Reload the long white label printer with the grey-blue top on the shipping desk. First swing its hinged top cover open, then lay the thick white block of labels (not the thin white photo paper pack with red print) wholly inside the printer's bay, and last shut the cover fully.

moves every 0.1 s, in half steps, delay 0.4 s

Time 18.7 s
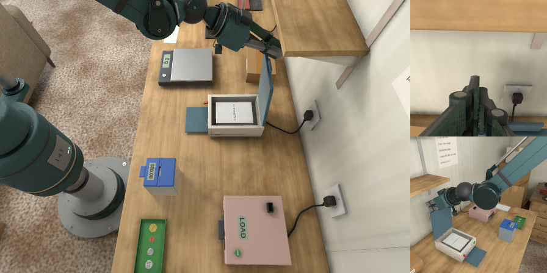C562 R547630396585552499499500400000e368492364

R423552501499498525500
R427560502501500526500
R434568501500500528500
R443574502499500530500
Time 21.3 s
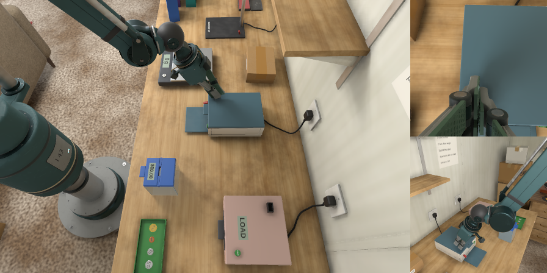C562 R504682397547588500499500400000e379497368

R458424501501500526540
R454434499500500528540
R462448498500500523540
R472464500502500517540
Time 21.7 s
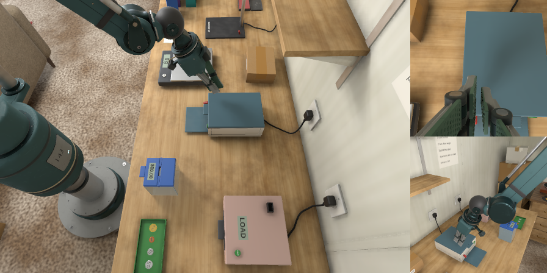C562 R500668397538592499499500400027e366491364

R486484501501500510540
R497496501501500503540
R500500500500500500540
R498500499500500500530
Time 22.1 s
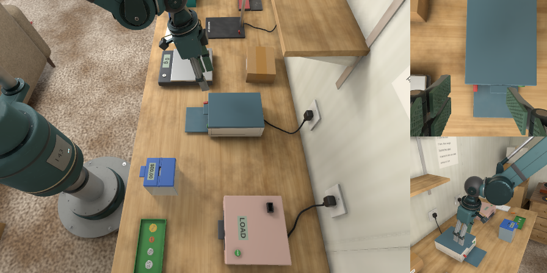C562 R492655397521598500499500400105e357488361

hold
hold
hold
hold
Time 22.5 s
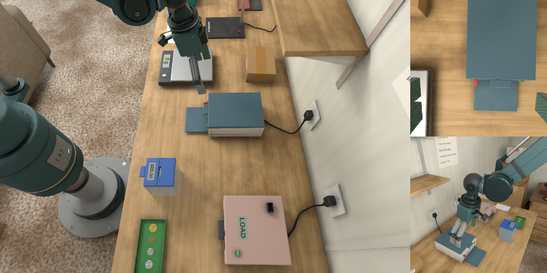C562 R491655397521598500499500400164e356487361

hold
hold
hold
hold
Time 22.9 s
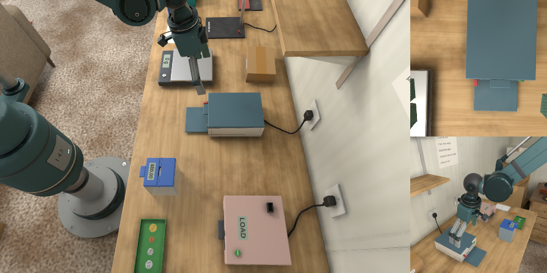C562 R491655397521598500499500400164e356488361

hold
hold
hold
hold
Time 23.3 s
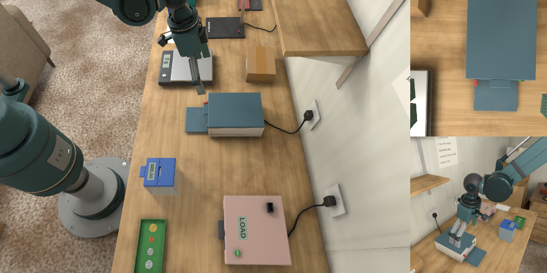C562 R491655397521598500499500400164e356488361

done
